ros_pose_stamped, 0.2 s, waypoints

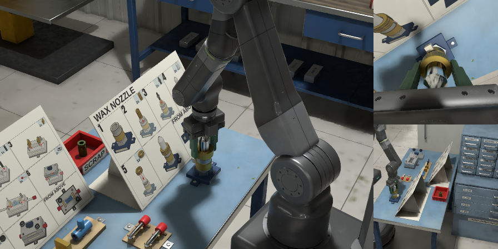R 426 -93 91, 0 0 -100, -28 -96 0, 55. Base. Camera -358 892 1083, 53 -62 -58, -76 -65 -1
pose: {position: {x: 0.4255, y: -0.0929, z: 0.0913}, orientation: {x: -0.990, y: 0.142, z: 0.000, w: 0.001}}
gripper: {position: 0.0548}
base: {forward: 0.0000, left: 0.0000, turn_left: 0.000}

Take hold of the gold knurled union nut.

pose: {position: {x: 0.4257, y: -0.0924, z: 0.0908}, orientation: {x: -0.990, y: 0.142, z: 0.000, w: 0.001}}
gripper: {position: 0.0448}
